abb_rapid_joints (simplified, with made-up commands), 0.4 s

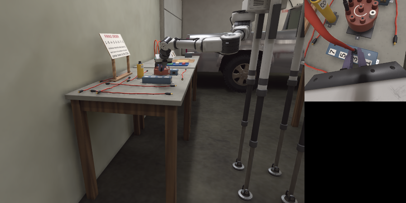R joints -79 78 91 104 -105 -61 44, 749 92 902, 30 -57 -77, -89 -46 0, 14. Torso joints 662. Base. Camera 450 1411 1102, 26 -92 -31, -96 -26 -3
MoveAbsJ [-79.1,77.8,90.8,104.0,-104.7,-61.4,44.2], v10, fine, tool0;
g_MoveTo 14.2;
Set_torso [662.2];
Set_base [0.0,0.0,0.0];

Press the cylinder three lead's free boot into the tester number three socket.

MoveAbsJ [-79.2,76.3,91.2,104.3,-104.0,-60.0,44.1], v30, fine, tool0;
g_MoveTo 0.0;
Set_base [0.0,-0.2,0.0];
